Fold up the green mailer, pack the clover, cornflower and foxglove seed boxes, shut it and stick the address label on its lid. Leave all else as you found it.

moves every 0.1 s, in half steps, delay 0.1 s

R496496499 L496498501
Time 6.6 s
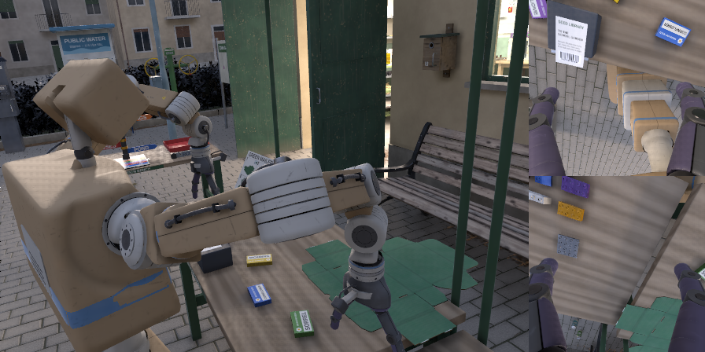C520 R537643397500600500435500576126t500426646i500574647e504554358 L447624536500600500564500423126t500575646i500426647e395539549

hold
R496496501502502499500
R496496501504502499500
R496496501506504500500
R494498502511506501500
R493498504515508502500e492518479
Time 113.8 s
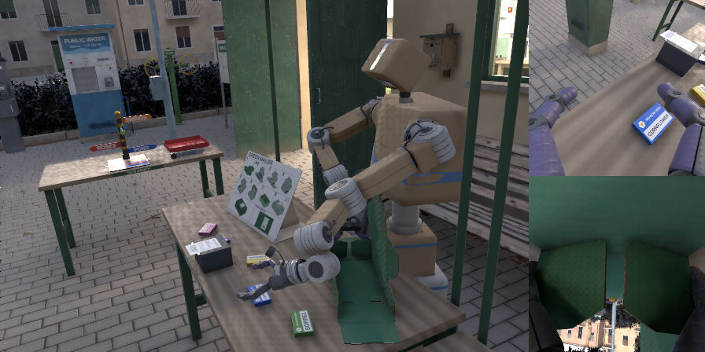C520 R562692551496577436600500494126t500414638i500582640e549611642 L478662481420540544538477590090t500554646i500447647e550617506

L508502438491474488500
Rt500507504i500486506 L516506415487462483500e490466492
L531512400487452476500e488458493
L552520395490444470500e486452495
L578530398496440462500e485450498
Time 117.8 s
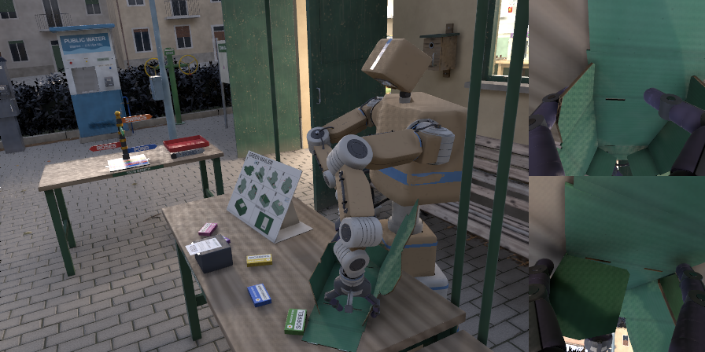C520 R562692551496577436600500494126t500421644i500575646e549611642 L547688474508594533403499526073t500536634i500446646e550582490

L482504496508486500500t500495504i500518500e516524469
Rt500502501 L482504496508486500500t500491501i500521499e519524470
L482504496506484498500i500516499e514522469
L483504498506484498500t500493494i500513498
Rt500501501 L485504498506486498500t500496493
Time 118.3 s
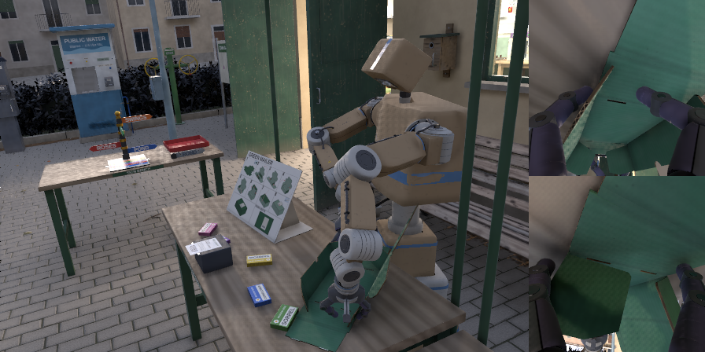C520 R562692551496577436600500494126t500423645i500575646e549611643 L542689473505592539401500514046t500529639i500466646e553587483

L491500498504490499500t500498494i500505499
Rt500501500 Lt500500497
Rt500501500 L501496502501500502500
hold
hold
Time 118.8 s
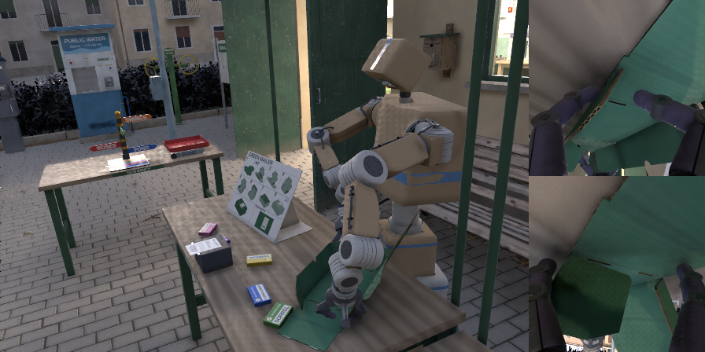C520 R562692551496577436600500494126t500424645i500575646e549611643 L540690472503591542400500507036t500525631i500473645e556589479

hold
Lt500500499
L501496504i500502500
hold
Rt500499499 L502496506
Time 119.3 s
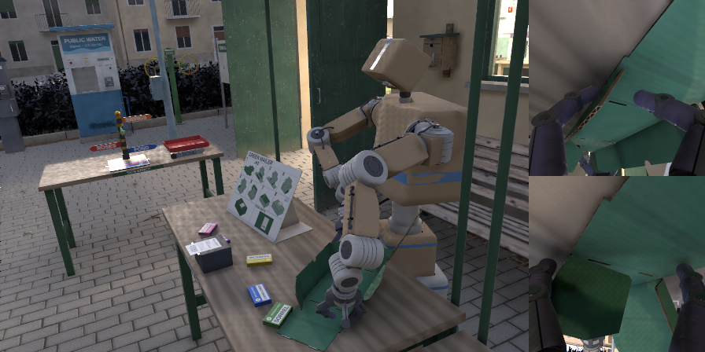C520 R562692551496577436600500494126t500424645i500575646e549611643 L540690472503591542400500508035t500525630i500473645e556590479

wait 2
Lt500500499
Rt500500501
Lt500499499i500501500
hold
Rt500501500
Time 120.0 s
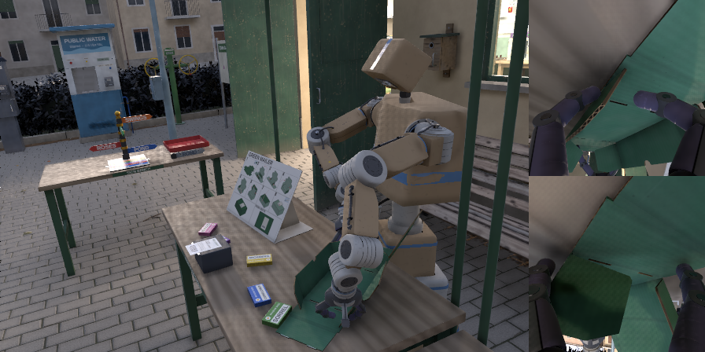C520 R562692551496577436600500494126t500423645i500575646e549611643 L540690473503591542400500508034t500525629i500474645e556589480

hold
Rt500501500
Rt500497498i500504498 L500496500t500506501i500491489
R501498504498504501500t500483489i500516489 L492496488490502501500t500507502i500494483
R499498504496508501500t500474481i500526483 L484496471480504501500i500495482
R498498507494510502500 L477496463476504502500i500497492e486508526
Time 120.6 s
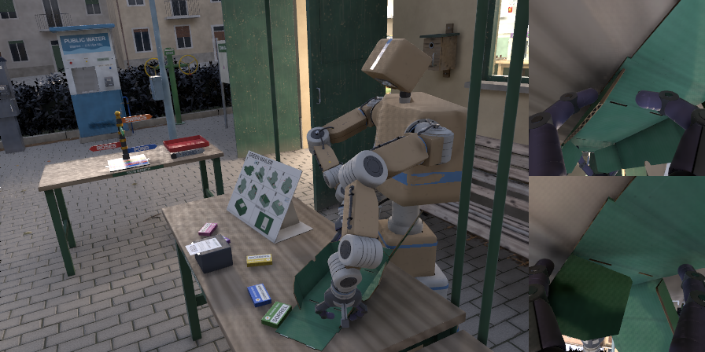C520 R562692551496577436600500494126t500422644i500577645e549611643 L539690472503591542400500508038t500527629i500472640e555589480

R495500505494510502500t500490490 L475498463476504502500i500498499
R497500505494510502500t500498497i500505496 L472498474476510504500i500500503
R499500504494510502500 L469494486478516504500t500500499
R497498505494510502500 L463490510484524502500e479510539
R497500505494510502500 L458486534492532502500
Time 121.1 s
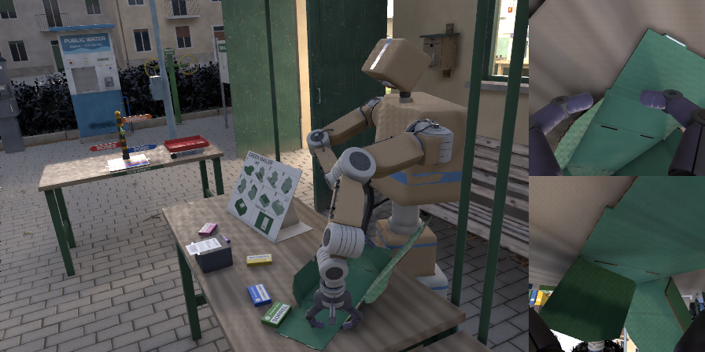C520 R561693552489574433599500484126t500400627i500601629e550614646 L531691463503598521401500516046t500531631i500469630e551589488

R497500505494510502500 L458486551496536501500
R499498504494510502500 L465488555496534501500
R499498504494510502500 L492492562500530500500
R499500504494510502500 L521498571506524498500
R497500505494510502500 L540506578505520496500
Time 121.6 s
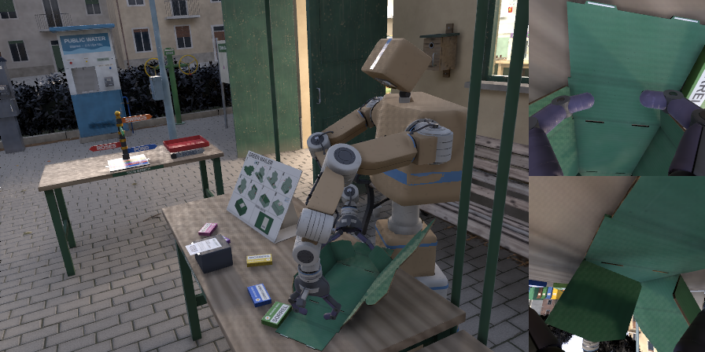C520 R559693552483570431597500476126t500399627i500601629e551617648 L522689473507599514409500542045t500531630i500469630e546590501

R497498505494510502500 L547514581505518496500
R497498505494510502500 L549524580
R497498505494510502500 L548534576502504499500
R497498503494510502500 L532524549
R499500502494510502500 L515508523
